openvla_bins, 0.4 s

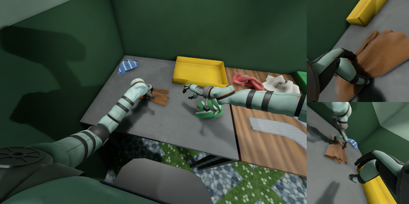R 194 -42 638, -22 31 92, -61 -78 12, 31, tips 13 18 104, 18 61 105, 3 61 105. L -26 -48 760, 3 56 83, -31 79 -53, 60, tips 13 -2 104, 17 -74 105, 3 -75 105. Base. Head 14 49. Camera 1381, -3 -58 -81

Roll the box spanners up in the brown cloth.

128 128 128 128 128 128 97 128 128 128 128 128 128 128 128 128 128 128 126 136 130 126 141 128 128 128 128 128 128 128 128 128 128 128 128 128 128
